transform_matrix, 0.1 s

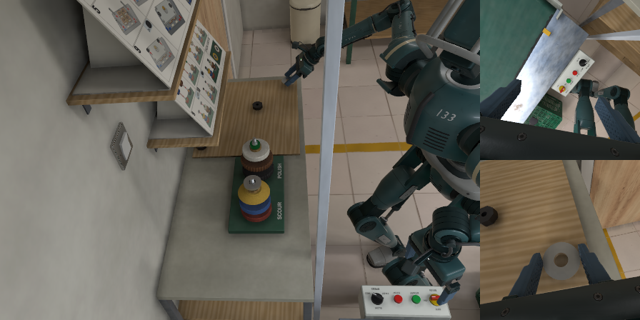R 262 -668 846, 65 -27 -71, -38 -92 0, 53. L 349 360 1012, 0 0 -100, 0 -100 0, 110. Base. Camera 781 654 1906, -13 -66 -74, -94 31 -12
right matrix: 0.661 -0.381 0.646 0.262 -0.270 -0.924 -0.269 -0.668 0.700 0.003 -0.714 0.846; gripper: 0.053
left matrix: 1.000 0.001 0.001 0.349 0.001 -1.000 0.001 0.360 0.001 -0.001 -1.000 1.012; gripper: 0.110
base: 0.000 0.000 0.000

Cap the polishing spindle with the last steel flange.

right matrix: 0.661 -0.381 0.647 0.282 -0.269 -0.925 -0.269 -0.640 0.700 0.004 -0.714 0.880; gripper: 0.043
left matrix: 1.000 0.001 0.000 0.349 0.001 -1.000 0.000 0.361 0.000 0.000 -1.000 1.012
